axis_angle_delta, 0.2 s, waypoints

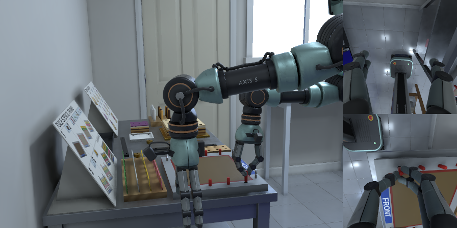R 366 -255 63, 11 9 -99, 99 2 12, 0, tips 0 -8 145, 12 10 148, -12 2 144. L 619 53 128, 0 0 -100, 0 -100 0, 126, tips 0 75 145, 12 -74 147, -12 -74 147. Base. Camera 731 687 450, -14 -97 -20, -99 15 -3

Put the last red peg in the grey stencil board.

right position: 0.0 0.0 -0.5; rotation: 0.77 -0.64 -0.07 0.4; thumb: 0.0 0.8 -0.3; index: 0.0 -1.4 -0.6; middle: 0.0 -0.2 -0.1
left position: 0.0 0.0 0.0; rotation: 0.04 1.00 -0.02 0.1
base: 0.0 0.0 0.0
